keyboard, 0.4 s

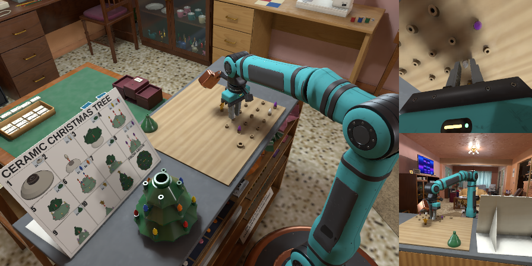R 134 774 963, 0 100 0, -76 0 -65, 22. Camera 812, 0 67 74, 100 1 0

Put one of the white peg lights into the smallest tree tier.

> x13
